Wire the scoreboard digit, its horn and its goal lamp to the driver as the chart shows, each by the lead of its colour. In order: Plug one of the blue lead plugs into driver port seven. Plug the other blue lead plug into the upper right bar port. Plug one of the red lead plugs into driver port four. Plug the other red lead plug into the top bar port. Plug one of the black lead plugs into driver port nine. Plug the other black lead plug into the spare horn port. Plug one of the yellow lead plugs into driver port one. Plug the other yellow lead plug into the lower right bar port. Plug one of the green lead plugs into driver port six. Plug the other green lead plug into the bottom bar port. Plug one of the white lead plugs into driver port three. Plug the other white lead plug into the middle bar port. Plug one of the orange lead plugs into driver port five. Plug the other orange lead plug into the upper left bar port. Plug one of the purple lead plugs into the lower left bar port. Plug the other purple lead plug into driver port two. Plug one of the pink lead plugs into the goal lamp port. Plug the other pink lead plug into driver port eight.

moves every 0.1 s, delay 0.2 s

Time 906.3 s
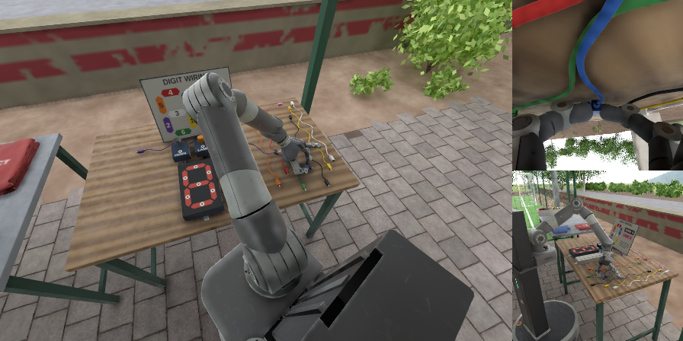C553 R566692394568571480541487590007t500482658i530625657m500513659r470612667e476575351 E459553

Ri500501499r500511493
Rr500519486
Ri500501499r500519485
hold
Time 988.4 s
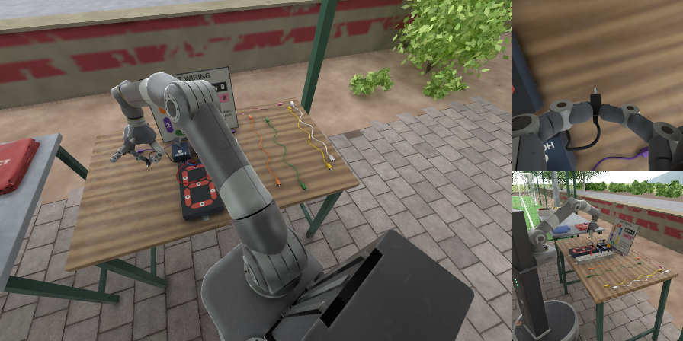C553 R387668387491599486401492508007t500482658i530626656m500512659r470621660e467567341 E459553

R516492519531505496500
R518495519531505495500
R519499518530504494500
R520502518529504494500
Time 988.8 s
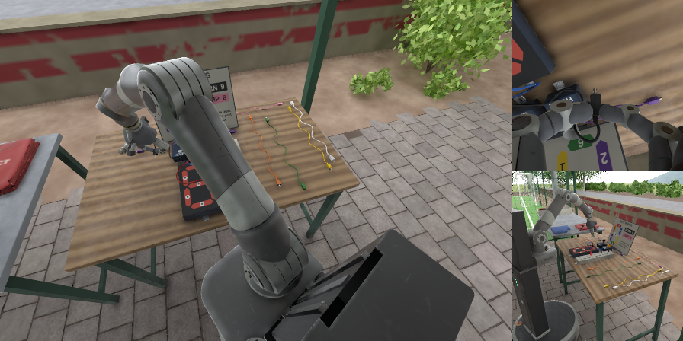C553 R394664397498595532401494513007t500482658i530626656m500512659r470621660e466552323 E459553

R521504518528504494500
R520504518526503494500
R518505517522503495500
R516508516518502496500
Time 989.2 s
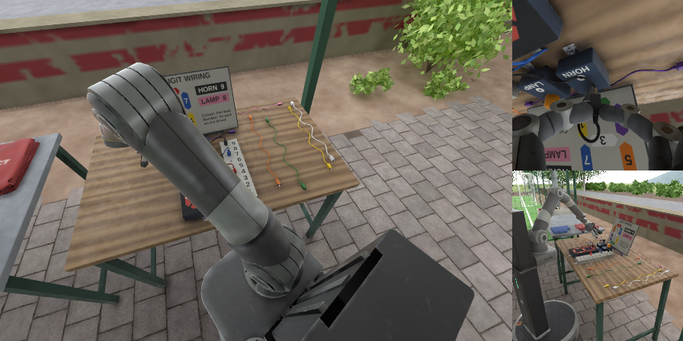C553 R404665406508574567402495517007t500482658i530626656m500512659r470621660e455552308 E459553

R513511514513501496500
R509511509508501497500
R504506505
R501501501502500499500
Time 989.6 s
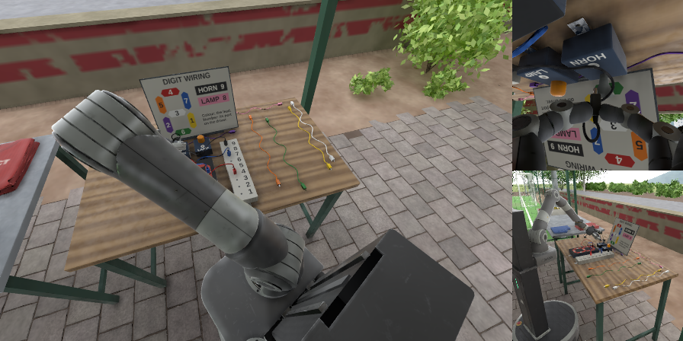C553 R410669411513560579402496518007t500482658i530626656m500512659r470621660e446558303 E459553

hold
hold
hold
hold
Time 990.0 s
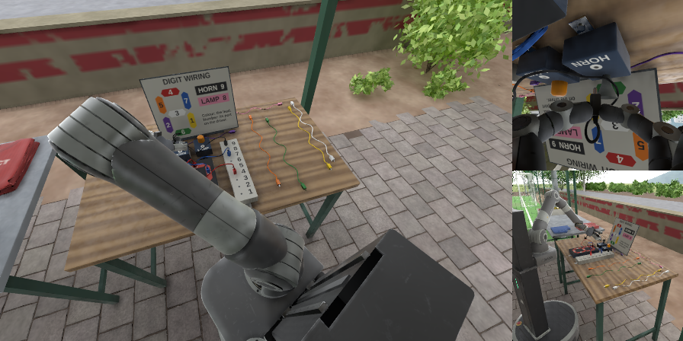C553 R410669412513559580402497518007t500482658i530626656m500512659r470621660e445559302 E459553

hold
R500505501
R500510501
R500512501
R500512500
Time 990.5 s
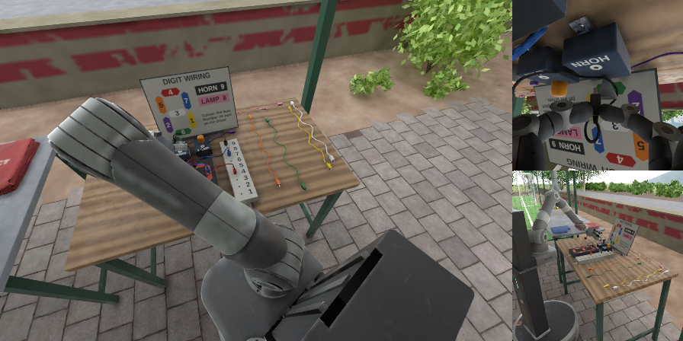C553 R410671412513559580402497519007t500482658i530626656m500512659r470621660e443560302 E459553

R500510500
R499508500
R500507499
R500507499
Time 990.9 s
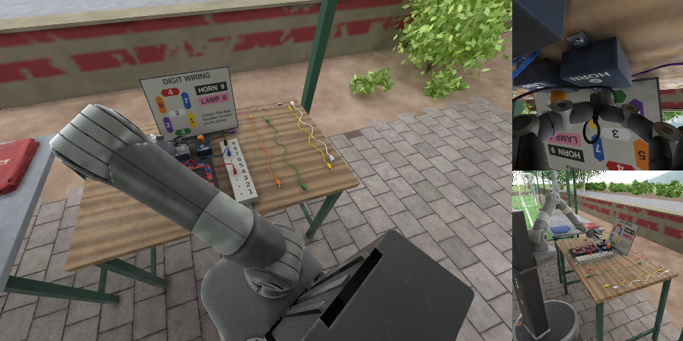C553 R410676412513558580402497518007t500482658i530626656m500512659r470621660e441563303 E459553

R500507500
R500508501
R500509501
R500510501
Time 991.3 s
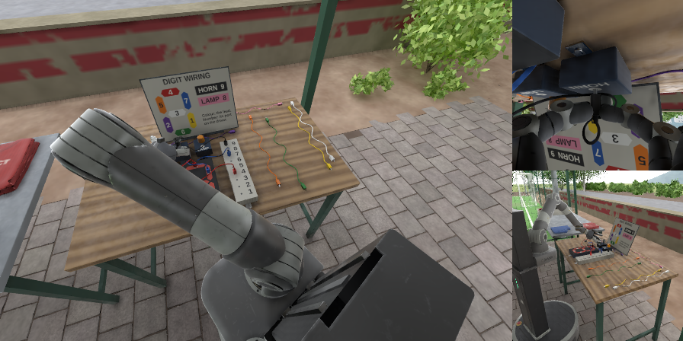C553 R409678412513558580402497519007t500482658i530626656m500512659r470621660e440565304 E459553

R500510502
hold
R500506502
hold
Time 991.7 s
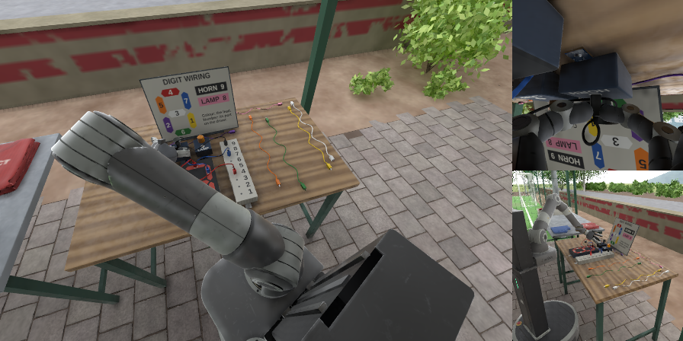C553 R409679412513558580402497519007t500482657i530626656m500512659r470621660e439566304 E460553

Rt500518488m500473482
R500503501t500506496m500490495
R500501501t500499500m500500501
R501500501t500498500m500502500
R501498499t500497500m500503501
R500489494t500496500m500504500
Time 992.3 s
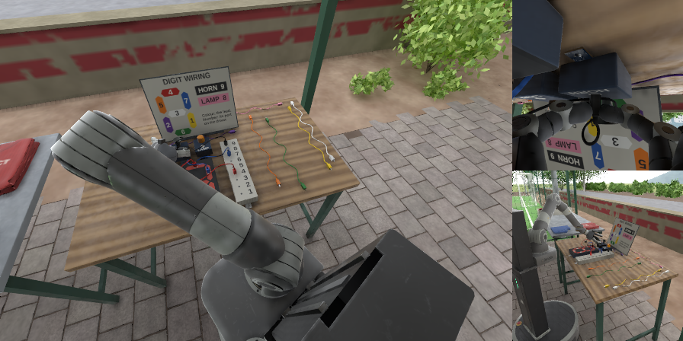C553 R410679412513559580402497518009t500480658i530626656m500513659r470621660e440565303 E459553

R499476487500501500500t500493500i500499501m500509500r500502499
R501464479500505501500t500496500r500502498
R504457475500509500500m500506501r500502498
R512452474499513500500m500502501r500502498
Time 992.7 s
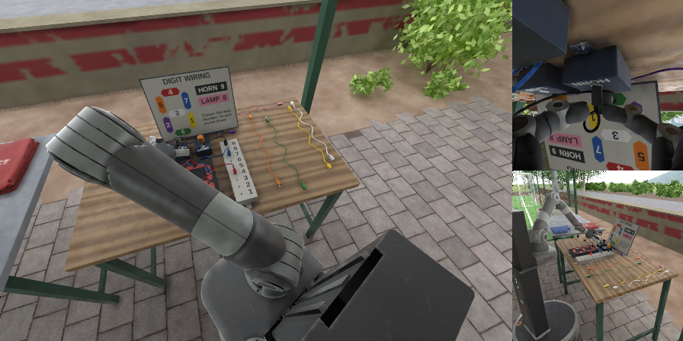C553 R410672408514558580402497520020t500475657i530626656m500519659r470623659e444558299 E459553

R520451475499516501500r500504496
R532455480499518501500
R543462486499519500500
R552472494499521500500r500503497
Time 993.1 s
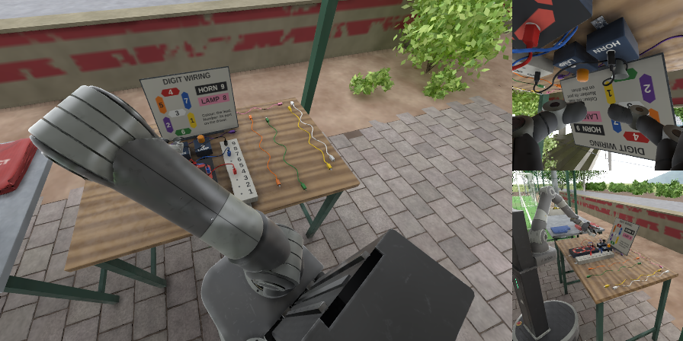C553 R416651396528560575408495539025t500474657i530625656m500523660r470622660e455546293 E459553

R557482500499522500500t500501500
R560490506499523500500
R561496509499523501500r500503497
R562499511500524501500
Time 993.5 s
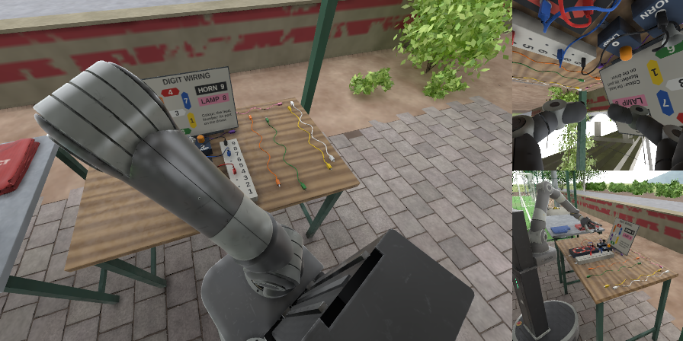C553 R440640394549561562424495565025t500475657i530625656m500523660r470621660e464541293 E459553

R561500512500524501500
R560500512500524501500r500503497
R561499512500524501500
R560499512500524501500r500503497
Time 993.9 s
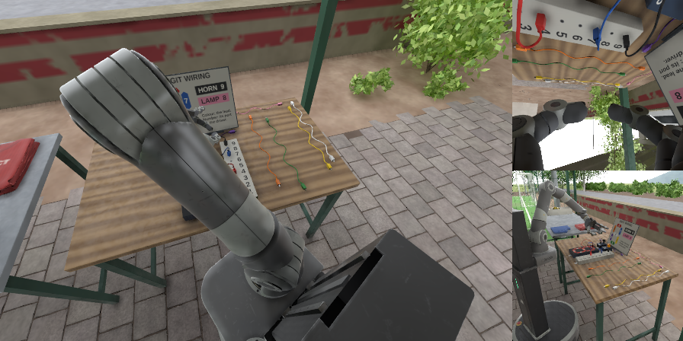C553 R468640398566563541452494588024t500475657i530625656m500523660r470620661e466542301 E459553

R561500511500525501500r500503497
R561500512500525502500r500506494
R561500512501525502500
R561500512501525501500e511513536
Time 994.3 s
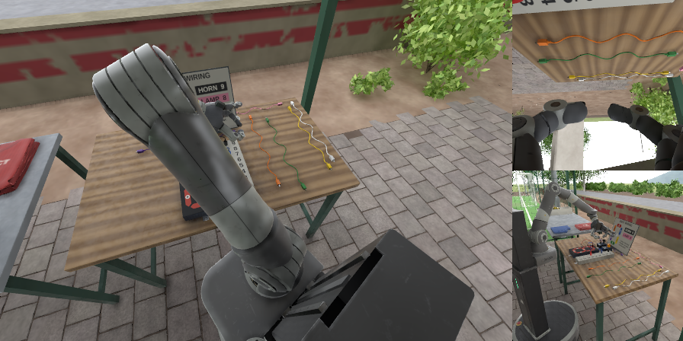C553 R496639402575564513489493599024t500475657i530625656m500523660r470618663e468545313 E459553

R561500512501524501500
R562499512501524501500
R562499511501524501500
R562501511502523501500
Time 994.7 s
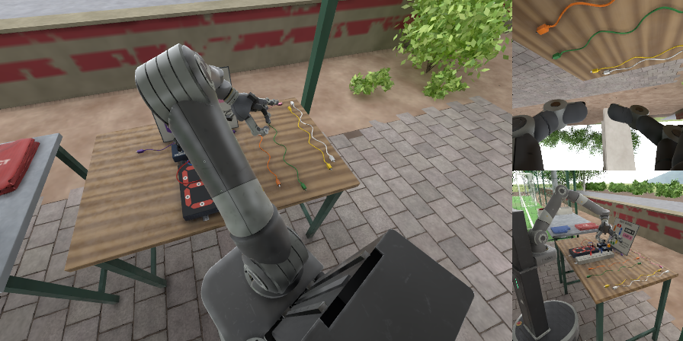C553 R523640406573566484527492596024t500475657i530625656m500523660r470619662e473553330 E460553

R562504510502522501500
R562509507502522500500
R560516503502521500500
R556524499501520501500
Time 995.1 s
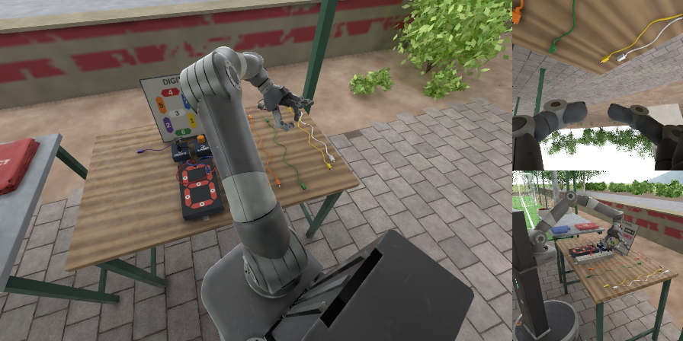C553 R551641410562568461560491579024t500475657i530625656m500523660r470619662e486565349 E459553

R552531495502519500500
R546540490502518500500
R538545486502517500500
R530546485502515500500r500503497
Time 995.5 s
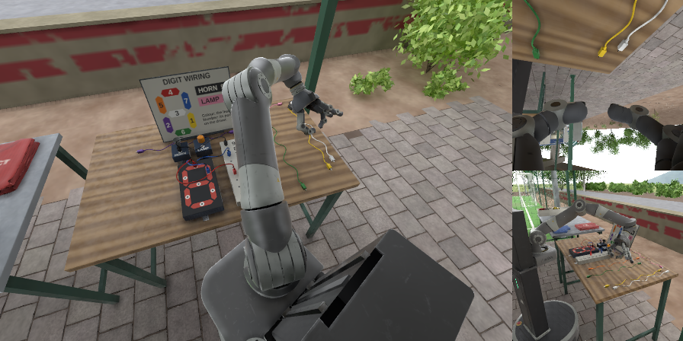C553 R575653408546569444582490556024t500475657i530625656m500523660r470619662e504580362 E459553

R523544485501513500500
R516539486501511500500r500503497
R511534487502508500500r500503497
R507527489502505500500
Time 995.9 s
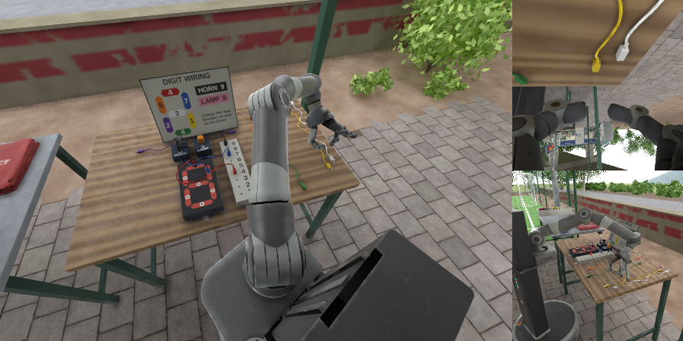C553 R587673401532569436593490535024t500475657i530625656m500523660r470617663e516593368 E460553

R504521491501503500500r500505496
R502512495
hold
Rr500505496
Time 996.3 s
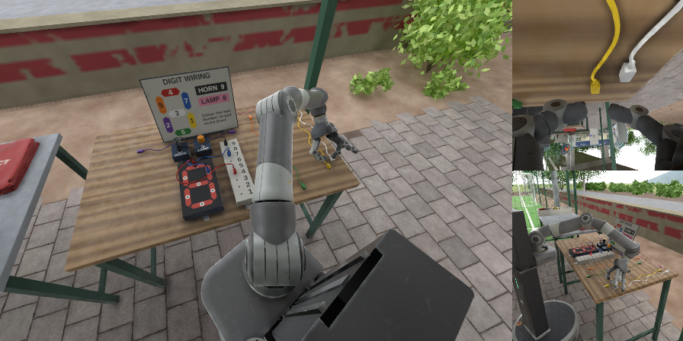C553 R590685397527570434595489528024t500475657i530625656m500523660r470617664e518597369 E460553

Rr500504496
R500500500
R501504498r500504496
R502508495
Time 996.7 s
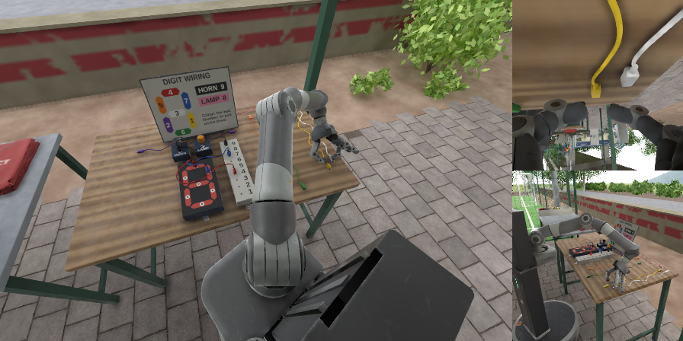C553 R590685397527571435595489528024t500475657i530625656m500523660r470621660e518596368 E459553

R503512495500499500500
R502513495
R501511496
R501508499
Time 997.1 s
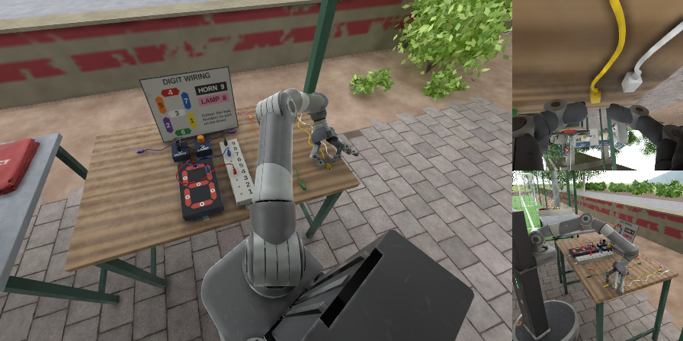C553 R591689395528571435595489529024t500475657i530625656m500523660r470621660e518598369 E459553

hold
R500501500
Rt500500501r500505496
hold
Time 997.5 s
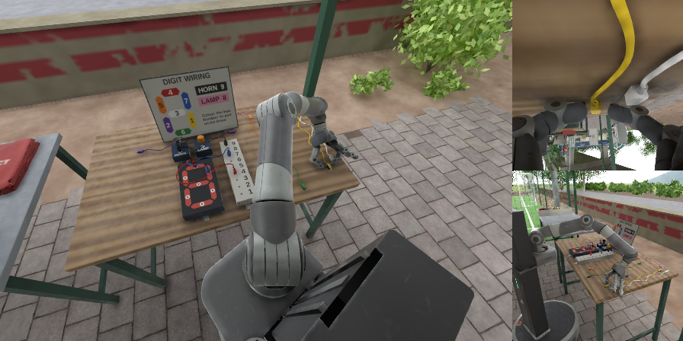C553 R591692394528571435595489529024t500475657i530625656m500523660r470621660e519598369 E459553

Rt500503501m500496500r500503497
Rt500504501m500495500
Rm500495500
Rt500504500m500495500
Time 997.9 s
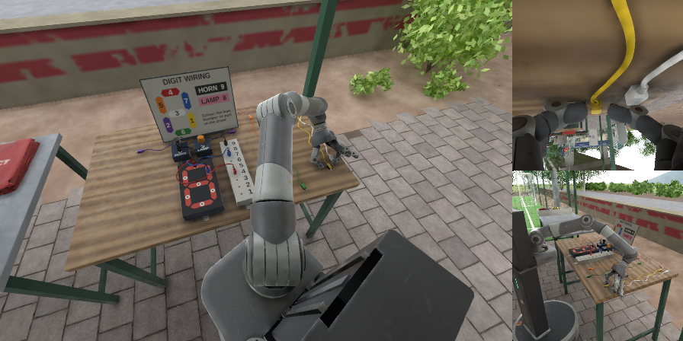C553 R591692394528571435595489529020t500477658i530625656m500520660r470625657e519598369 E459553

Rt500503500m500495500
Rt500503500m500495500
Rt500503500m500495500
Rt500503498i500499501m500493496r500498501
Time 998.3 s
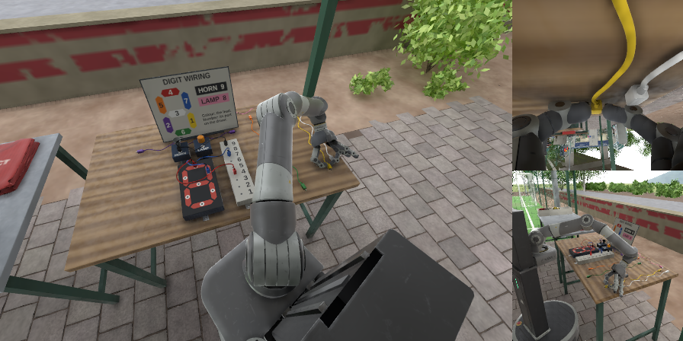C553 R591692394528571435595489529011t500480658i530625656m500515660r470625657e519598369 E459553

Rt500512493i500496504m500480487r500493506
Rt500520486i500492507m500469475r500493506
Rt500517489i500491508m500472480r500492506
Rt500516491i500492507m500476485r500492506
Rt500512494i500491507m500480489r500492506
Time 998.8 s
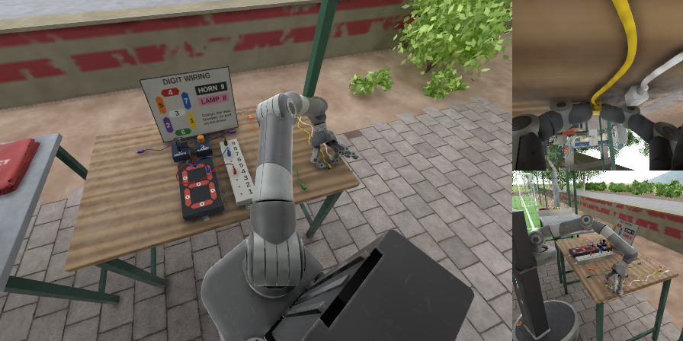C553 R591692394528571435595489529007t500482657i530620661m500513659r470619662e519598369 E459553

Rt500510495i500491507m500483491r500492505
Rr500492505
Ri500509492r500508494
Ri500514489r500516488
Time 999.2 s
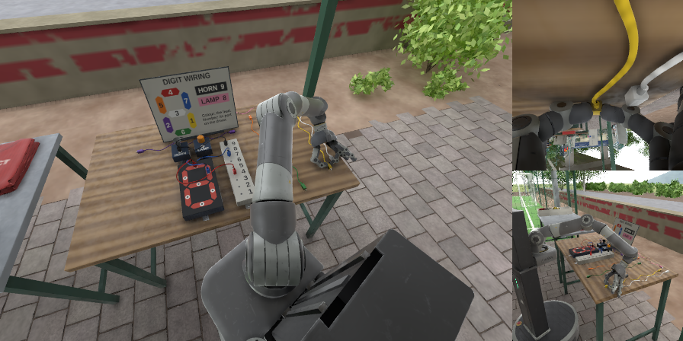C553 R591692394528571435595489529007t500482657i530610669m500513659r470609669e519598369 E459553

Ri500516487r500516488
Ri500510491r500511491
hold
hold
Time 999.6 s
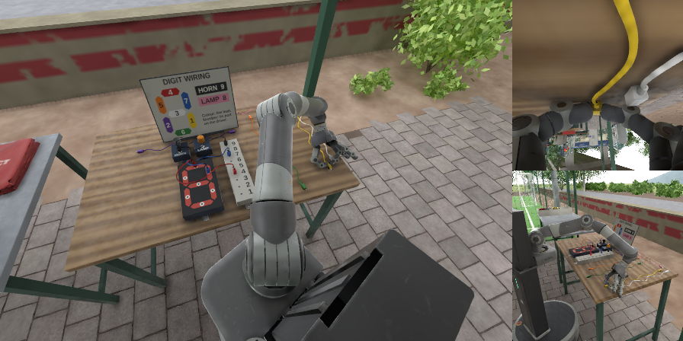C553 R591692394528571435595489529007t500482657i530623659m500513659r470623658e519599369 E459553

hold
hold
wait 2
R497488506
R492475512501498500500
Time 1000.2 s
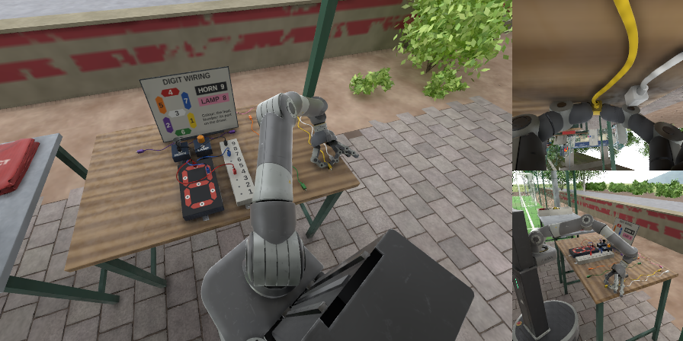C553 R591692394528571435595489529007t500482657i530626655m500513659r470626655e519599369 E459553

R484464513506492502500
R478460510511486505500e469444479
R471461504514483507500e458438469
R465467497515481509500e453441462
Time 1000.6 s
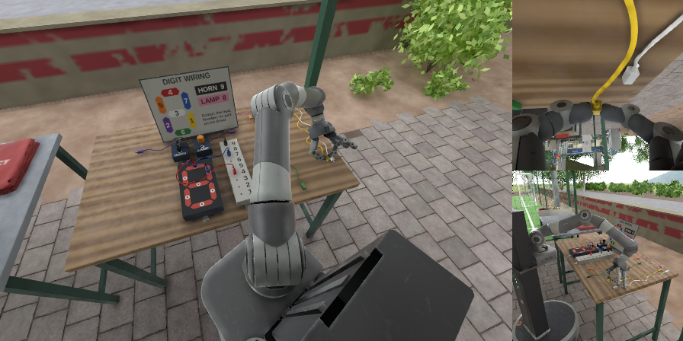C553 R585678400532577445591490539007t500482657i530626655m500513659r470626655e511584364 E459553

R461473491515480510500e454445455
R460479484515480512500e464448450
R460486479515479514500e476450445
R462491476514478515500e490455444
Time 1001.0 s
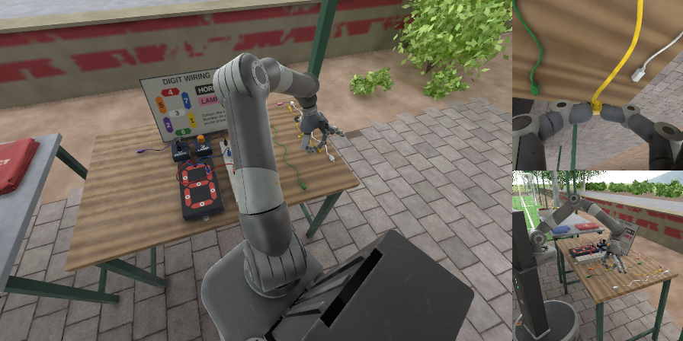C553 R568666397531592476577491563007t500482657i530626655m500513659r470626655e492558344 E460553

R463494475512478516500e503460447
R466497476510479517500e520464452
R469499478509480518500e534469457
R468500477508479519500e540475462
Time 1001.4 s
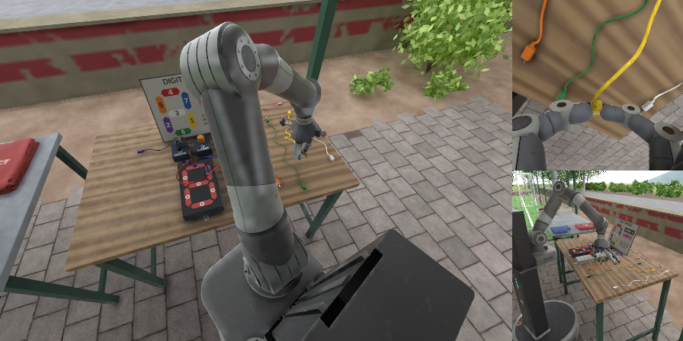C553 R551663387511599503553491584007t500482657i530626655m500513659r470626655e493539321 E460553

R466499475506478520500e537482470
R464499475505477522500e529491483
R463500475503477523500
R462501475501477523500
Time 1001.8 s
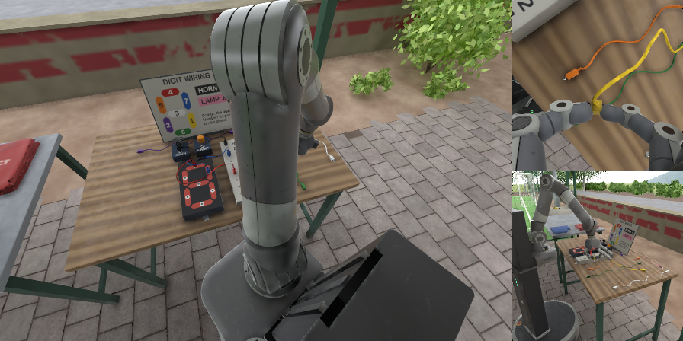C553 R534663377479597513524492597007t500482657i530626655m500513659r470626655e507531307 E459553

R460501475500478523500
R459502475498479522500
R459504476496480520500
R463506479496484517500
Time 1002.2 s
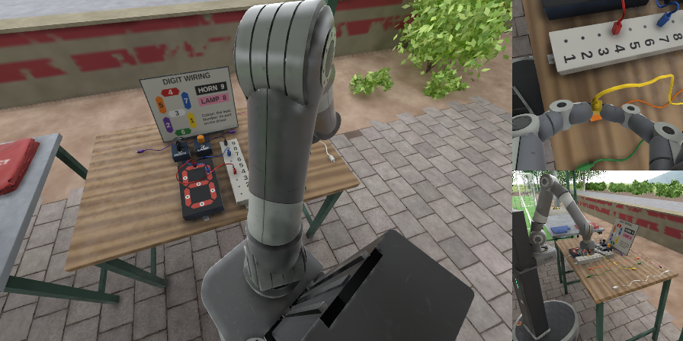C553 R515663365446584501491493599007t500482657i530626655m500513659r470626655e512533311 E459553

R468507482496488514500
R475507485496491509500
R481508489497495505500
R489505494498498503500
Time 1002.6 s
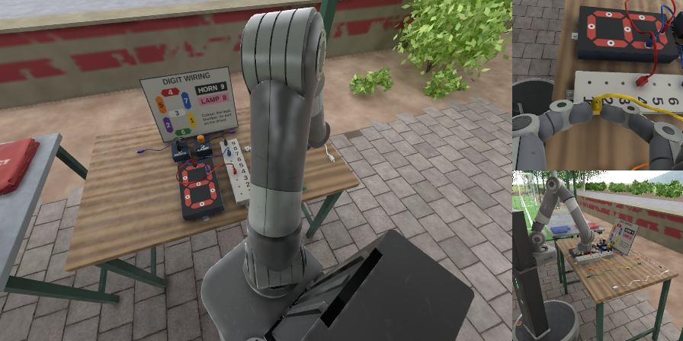C553 R500666357432572485472494596007t500482657i530626655m500513659r470626655e512537320 E459553

hold
hold
hold
hold
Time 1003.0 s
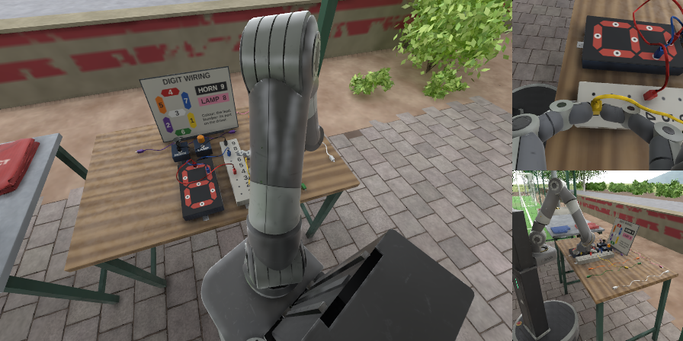C553 R498667355431570483471495596007t500482657i530626655m500513659r470626655e512538322 E459553

hold
hold
R495503498
R489506496500500499500
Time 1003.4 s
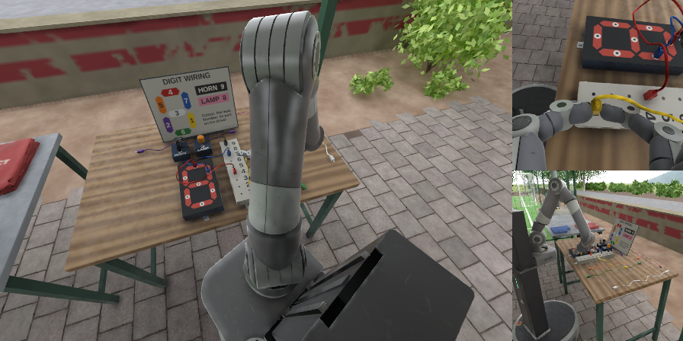C553 R498667355431570483471495596007t500482657i530626655m500513659r470626655e512538322 E459553

R484509495501500498500
R483511494501500498500
R485512494
R489512496
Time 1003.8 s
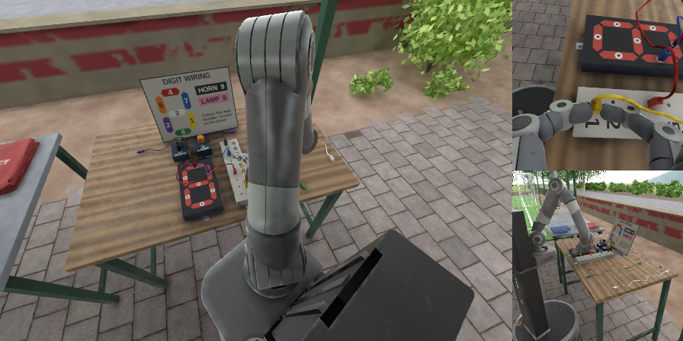C553 R491671353432571483471495595007t500482657i530626655m500513659r470626655e509538322 E460553

R493511497
R497510499
R499509500
R500507500
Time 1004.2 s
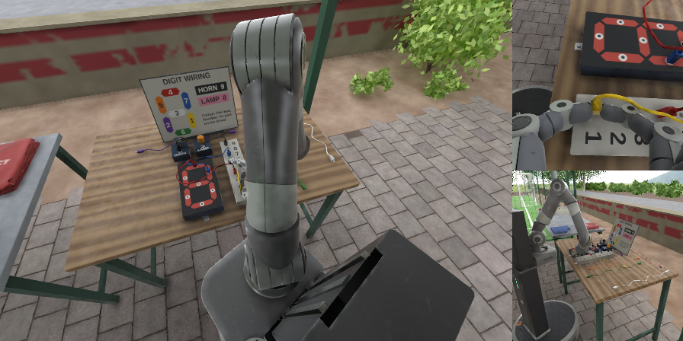C553 R488676352432572483471495595007t500482657i530626655m500513659r470626655e508540325 E459553

R500507500
R499507500
R499508500
R498509500
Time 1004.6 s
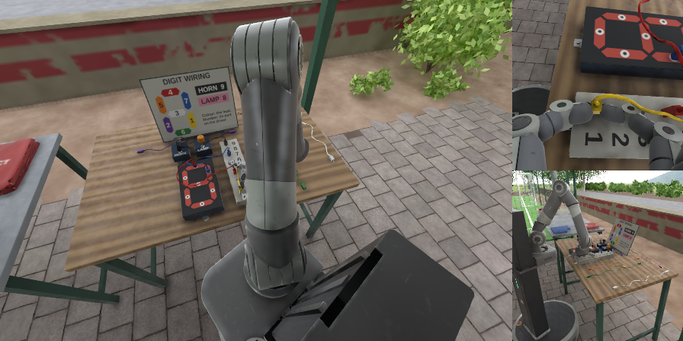C553 R488679352432571483471495595007t500482657i530626655m500513659r470626655e507541328 E459553

R498508500500500499500
hold
hold
hold
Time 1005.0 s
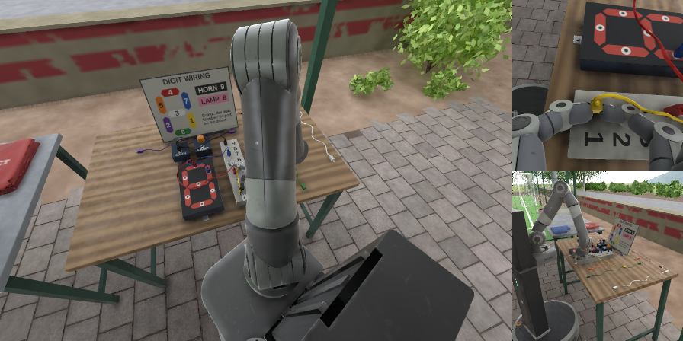C553 R488680352433572484471494595007t500482656i530627654m500513658r470627655e507542329 E459553

R499502500t500498501i500498503m500496498r500498502
R500500501t500492502i500497503m500512502
Rt500491502i500496504m500514502r500498502
R502499500t500492501m500515501r500498502
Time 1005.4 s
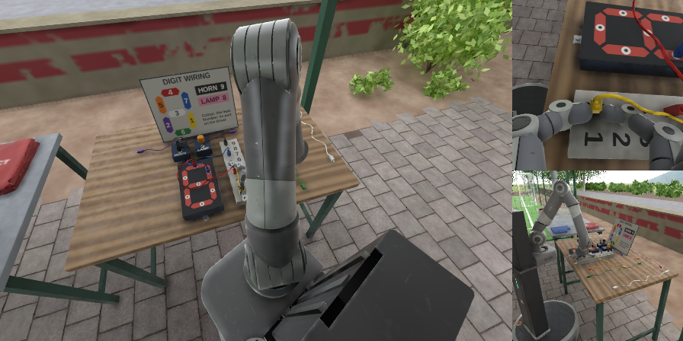C553 R488680352433572484471494595011t500479657i530627655m500514659r470626656e507542328 E459553

R507489502t500497500m500504500
R514477507499500499500t500501500i500498502m500499500r500499501
R521466516502497494500i500499501m500496500
R527461525505493487500i500501499r500501499
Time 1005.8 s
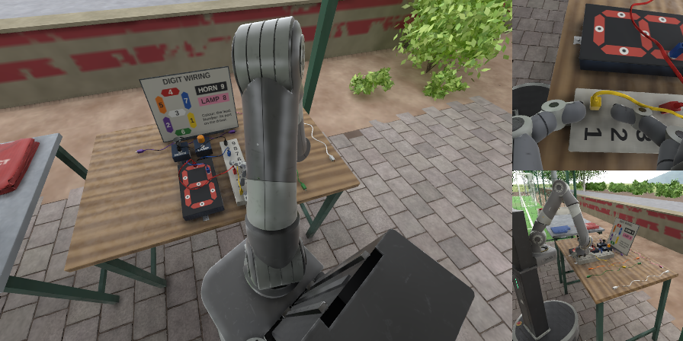C553 R491675354433573484471494595028t500473658i530624658m500525660r470624658e509539324 E459553

R529464535508490481500
R531470544510488478500
R530478550513486476500
R527485552516486475500
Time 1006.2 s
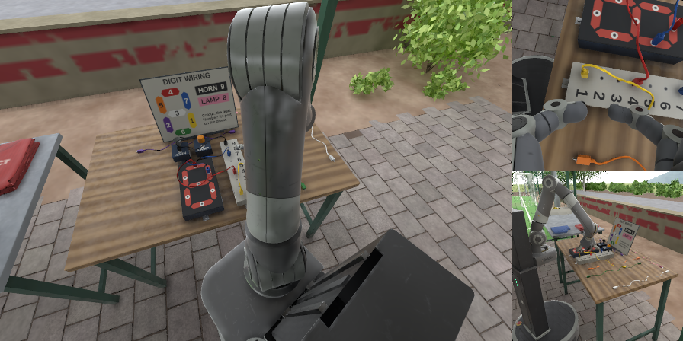C553 R505660369456589486456493590024t500475658i530624657m500523660r470625657e508532310 E459553

R524491552518486475500e486499495
R523496551520486476500
R522500551522486477500
R522502551523486479500
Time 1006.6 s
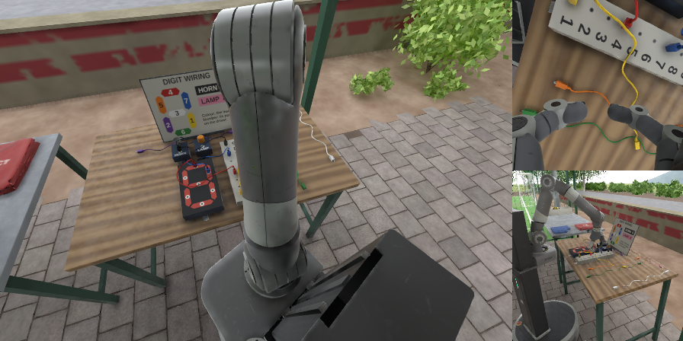C553 R518656391493600505436492576024t500475658i530625657m500523660r470625657e503532308 E459553

R522506551523486481500
R522510550523487483500
R521515548523488485500
R520519545522490488500
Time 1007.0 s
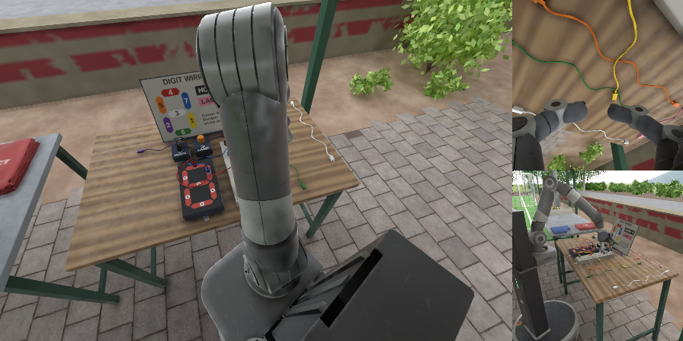C553 R529658415516591537419491558024t500475658i530625657m500523660r470625657e498534313 E459553

R517524538519491490500
R514527531515493492500
R509525522511495495500
R505523515507497498500
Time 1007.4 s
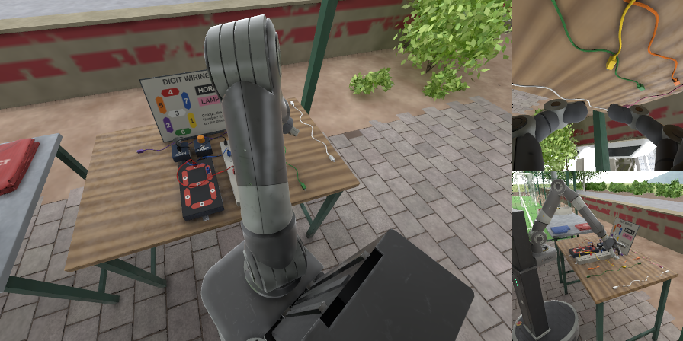C553 R536667432523575562411490545024t500475658i530625657m500523660r470625657e499542327 E459553

R503515508
hold
R500501499
hold
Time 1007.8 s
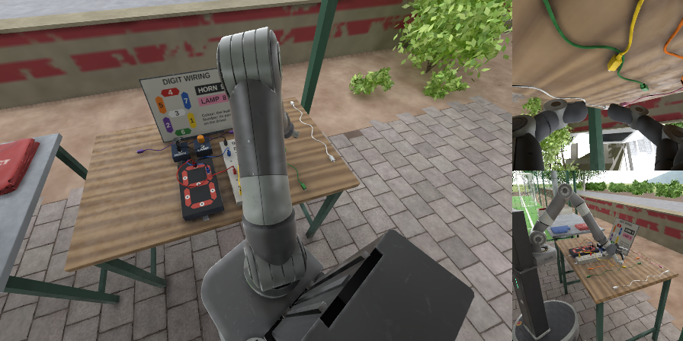C553 R538674437523571567410489542024t500475658i530625657m500523660r470625657e501547334 E459553

hold
R498503502
R495506504500502500500
R492510505500507500500e473513509
